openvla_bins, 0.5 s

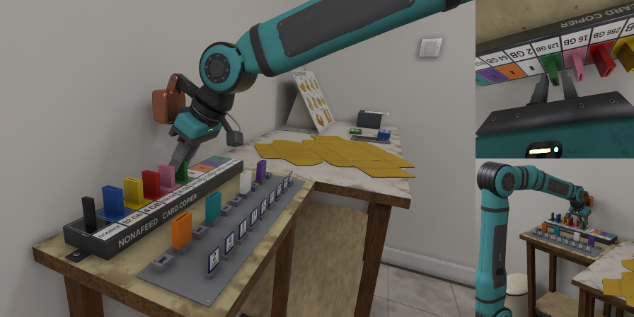R -122 10 620, -48 75 45, -43 25 -87, 25. Camera 258, 4 -96 -29

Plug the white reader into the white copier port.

131 100 119 127 153 137 59
